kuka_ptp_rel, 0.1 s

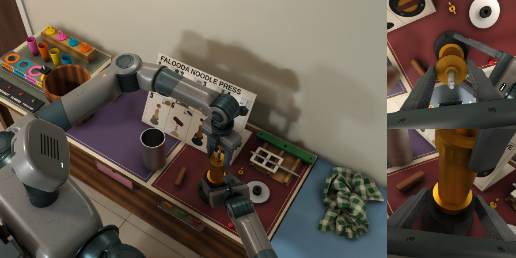R joints 56 56 -75 121 -117 33 6, 588 -110 864, 41 71 -58, 86 -50 0, 90. L joints 95 2 -88 82 -85 93 81, 589 -107 981, 0 0 -100, 0 -100 0, 58. Torso joints 666. Base. Camera -99 -612 2198, 46 42 -78, 69 -72 2

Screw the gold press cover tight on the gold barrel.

R: GRIP(79.8)
L: PTP_REL {A1 -0.19, A2 -0.08, A3 0.25, A4 -0.18, A5 -0.17, A6 0.26, A7 -11.91}
L: GRIP(46.9)
